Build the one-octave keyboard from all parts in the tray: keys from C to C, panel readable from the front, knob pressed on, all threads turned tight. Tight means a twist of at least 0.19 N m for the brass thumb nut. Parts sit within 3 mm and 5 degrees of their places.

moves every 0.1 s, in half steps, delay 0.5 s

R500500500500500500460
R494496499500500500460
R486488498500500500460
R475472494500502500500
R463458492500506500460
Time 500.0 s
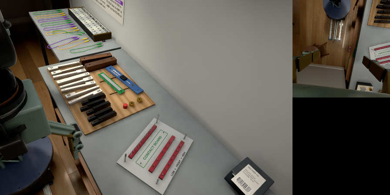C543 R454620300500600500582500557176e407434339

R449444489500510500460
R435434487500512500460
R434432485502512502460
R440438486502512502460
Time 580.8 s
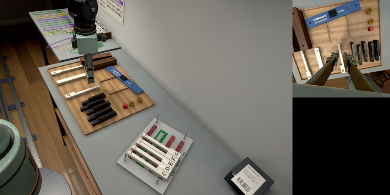C543 R453657443503600498533497406020e420470394

R419518574503490507500
R435528560503494505500
R452534545
R474532524
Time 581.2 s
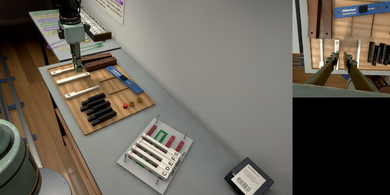C543 R433657462503600498552497415020e409472405

R490526511
R500516502503500505500
hold
hold
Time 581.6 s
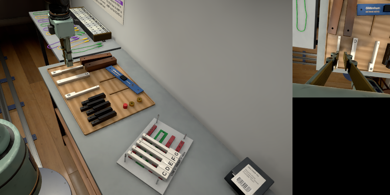C543 R418662476502600498558497419020e402476416

hold
R500506500
R500512498
R500520500
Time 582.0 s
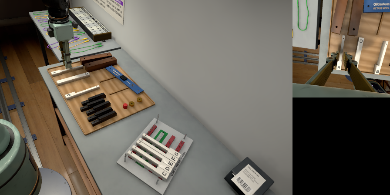C543 R416666478500600499558499419020e401479422

R500522500
R500522500
R500520498
R500514500
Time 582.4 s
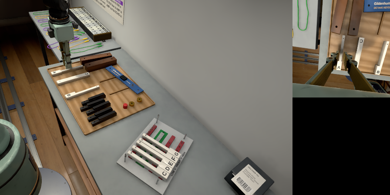C543 R416667478500600500558500419021e402479422

R500508500
R500502500
R500502500502500500487
hold
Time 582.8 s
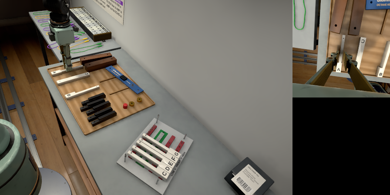C543 R416671478500600500558500419020e403482425

hold
hold
hold
hold
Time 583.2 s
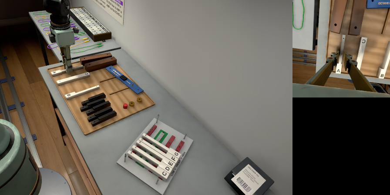C543 R416673478500600500558500419020e403483427

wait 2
R500486500
R502468498
R507442493500502500500
R517430485498506500500
R538428468498518500500
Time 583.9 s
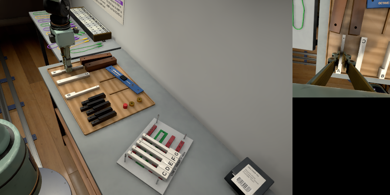C543 R416673478500600500558501419011e403483427

R559438451498532500500
R578454434498554502500
R587470425498572500500
R592486424496584497500
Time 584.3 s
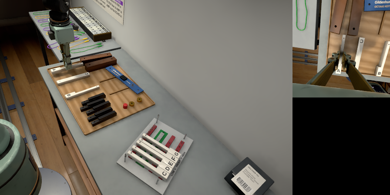C543 R416667477500600501558501418011e402479421

R587494425494592497500
R585502427494596497500
R585502427494598497500
R583502427495596495500
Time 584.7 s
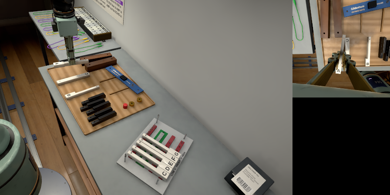C543 R427653468499600502537502407011e406471404

R585502427495598495500
R585502429494598497500
R585500429494596497500
R585502429494596497500
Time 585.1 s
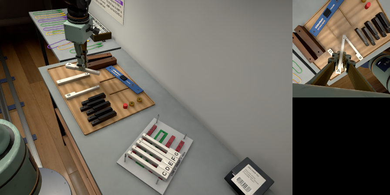C543 R446651452498600502473501404011e414469394

R585502427495598495500
R585502427494596497500
R583500429494596497500
R585502429494596497500
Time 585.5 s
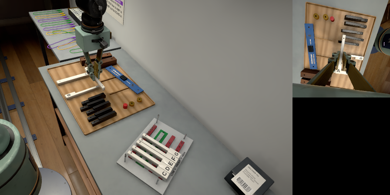C543 R464651437498600502416500445011e422468386

R585502429494596497500
R585502427494596497500
R583502427494596497500
R585502429494598497500
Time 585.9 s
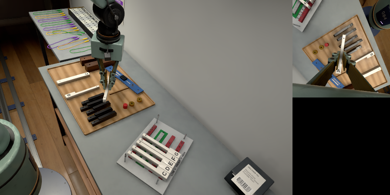C543 R481651422498600502401498512011e431469379

R587504427494598497500
R587504425494596497500
R590502424496594497500
R592504422496584497500
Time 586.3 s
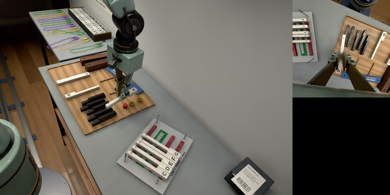C543 R499651407498600502433498574011e440471373

R594508420496572497500
R589514426495552495500
R581520430495534495500
R564530446497516495500
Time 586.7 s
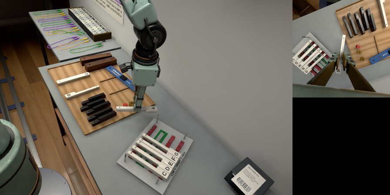C543 R517651392498600501497499600011e450474366

R545538463496506497500
R523536482
R509528493
R500516498499500496500
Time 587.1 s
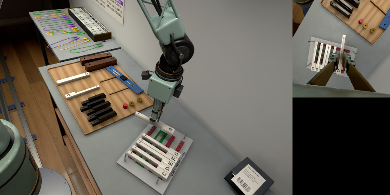C543 R536652376498600502547499588011e462478358

hold
hold
hold
hold
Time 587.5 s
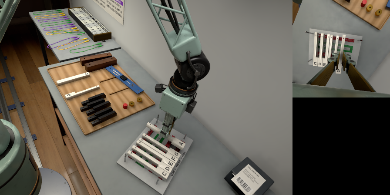C543 R546659367498600501554500584011e472484355

R502504502
R502506502
R502508500
R500510500
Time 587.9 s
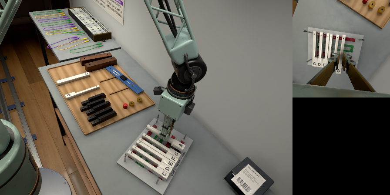C543 R546661367501600500554500584011e472484355

R500512500
R500512500
R500510500
R500510500
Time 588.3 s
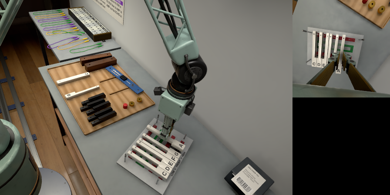C543 R546662367500600500554500584011e473485356

R500512500
R500512500
R500512500
R500512500
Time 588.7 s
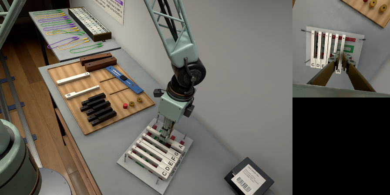C543 R546664367500600500554500584011e474486356

R500512500
R500510500
R500506500
hold
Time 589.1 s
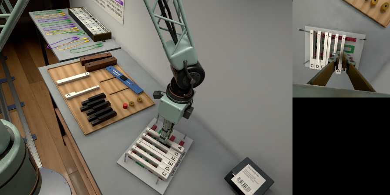C543 R546666367500600500554500584011e476487356

R500500500
hold
hold
hold
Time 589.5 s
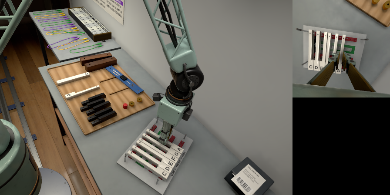C543 R546669367500600500554500584011e478488356

hold
hold
R500500500500500502510
R500500500500500502504
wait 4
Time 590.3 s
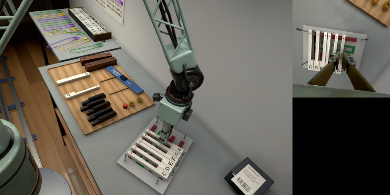C543 R546669367500600500554500584011e478488356

R500486500
R497472504
R482460511
R463458524500496500500
R438462542500488500500
R419472557500482500500
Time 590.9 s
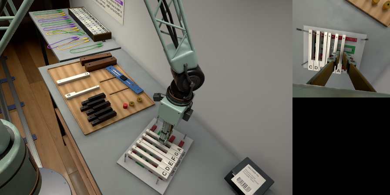C543 R546669367499600500554501584015e478489356

R406484565500472502500
R402492567502462502504
R402498567502458502500
R400500566502458502500
